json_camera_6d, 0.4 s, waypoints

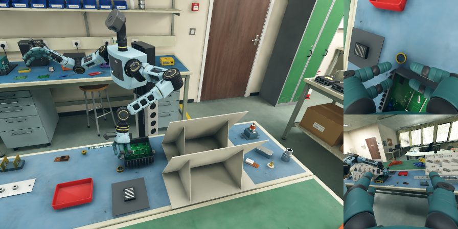R -809 -340 1175, 51 54 -66, -86 36 -37, 112, tips 19 -66 131, 19 66 131, -19 66 131, -19 -66 131. L -253 215 968, -9 99 14, -55 -16 82, 30, tips 19 23 109, 19 -23 109, -19 -23 109, -19 24 109. Base. Camera 781, 4 -84 -55
{"right": {"position": [-0.809, -0.340, 1.175], "rotation": [-0.036, -0.760, -0.649, -0.858, 0.357, -0.369], "gripper": 0.112, "thumb": [0.019, -0.066, 0.131], "index": [0.019, 0.066, 0.131], "middle": [-0.019, 0.066, 0.131], "ring": [-0.019, -0.066, 0.131]}, "left": {"position": [-0.253, 0.215, 0.968], "rotation": [-0.828, 0.006, -0.561, -0.554, -0.161, 0.817], "gripper": 0.030, "thumb": [0.019, 0.023, 0.109], "index": [0.019, -0.023, 0.109], "middle": [-0.019, -0.023, 0.109], "ring": [-0.019, 0.024, 0.109]}, "base": [0.000, 0.000, 0.000]}

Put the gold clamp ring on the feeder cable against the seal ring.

{"right": {"position": [-0.809, -0.340, 1.175], "rotation": [-0.036, -0.760, -0.649, -0.858, 0.356, -0.370], "gripper": 0.112, "thumb": [0.019, -0.066, 0.131], "index": [0.019, 0.066, 0.131], "middle": [-0.019, 0.066, 0.131], "ring": [-0.019, -0.066, 0.131]}, "left": {"position": [-0.259, 0.250, 0.961], "rotation": [-0.842, 0.240, -0.483, -0.538, -0.455, 0.710], "gripper": 0.030, "thumb": [0.019, 0.023, 0.109], "index": [0.019, -0.023, 0.109], "middle": [-0.019, -0.023, 0.109], "ring": [-0.019, 0.024, 0.109]}, "base": [0.000, 0.000, 0.000]}
